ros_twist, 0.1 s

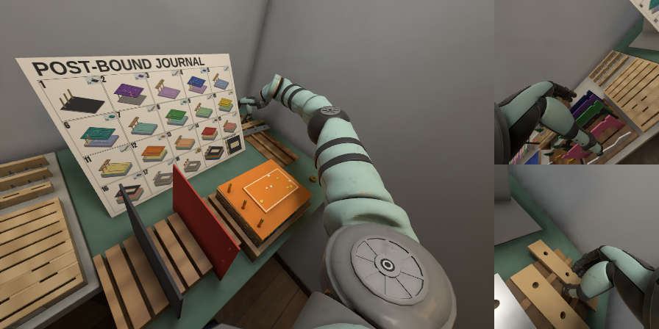R 674 -564 22, 4 7 -100, 99 15 5, 23, tips 14 23 104, 18 58 105, 3 58 105. L 431 270 233, 0 0 -100, -100 0 0, 81, tips 13 10 103, 18 -89 104, 3 -90 105. Base. Head -44 32. Camera 223 -63 411, 41 -59 -69, -66 -72 22

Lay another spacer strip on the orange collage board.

right_twist: {linear: {x: -0.015, y: -0.004, z: 0.123}, angular: {x: 0.04, y: -0.02, z: 0.13}}
right_gripper: {position: 0.008}
right_thumb: {thumb_x: 0.000, thumb_y: 0.000, thumb_z: 0.000}
right_index: {index_x: 0.000, index_y: 0.000, index_z: 0.000}
right_middle: {middle_x: 0.000, middle_y: 0.000, middle_z: 0.000}
left_twist: {linear: {x: 0.000, y: 0.000, z: 0.000}, angular: {x: 0.00, y: 0.00, z: 0.00}}
left_gripper: {position: 0.081}
left_thumb: {thumb_x: 0.000, thumb_y: 0.000, thumb_z: 0.000}
left_index: {index_x: 0.000, index_y: 0.000, index_z: 0.000}
left_middle: {middle_x: 0.000, middle_y: 0.000, middle_z: 0.000}
cmd_vel: {linear: {x: 0.000, y: 0.000}, angular: {z: 0.00}}
head: {pan: 0.00, tilt: 0.00}
